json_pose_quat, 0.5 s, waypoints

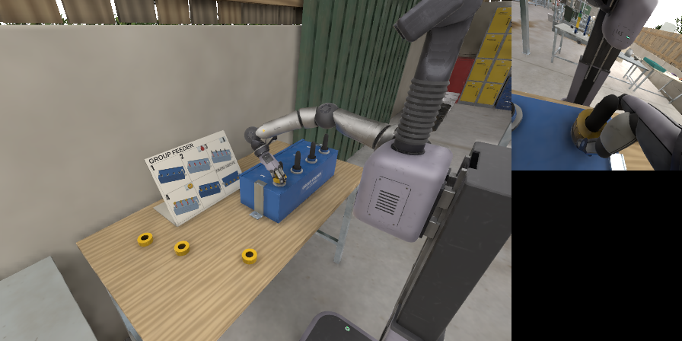R 469 -98 179, -18 -33 -93, -89 46 0, 45, tips 13 12 104, 20 69 106, 5 70 105, -8 37 47. Base. Camera -24 619 713, 57 -65 -50, -76 -65 0
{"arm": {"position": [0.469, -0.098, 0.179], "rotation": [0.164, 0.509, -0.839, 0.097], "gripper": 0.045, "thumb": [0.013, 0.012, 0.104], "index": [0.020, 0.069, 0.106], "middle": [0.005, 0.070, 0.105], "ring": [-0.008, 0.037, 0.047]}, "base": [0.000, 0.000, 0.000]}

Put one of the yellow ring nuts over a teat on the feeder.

{"arm": {"position": [0.470, -0.102, 0.177], "rotation": [0.190, -0.024, -0.982, -0.008], "gripper": 0.031, "thumb": [0.014, 0.032, 0.100], "index": [0.019, 0.061, 0.105], "middle": [0.005, 0.059, 0.103]}}
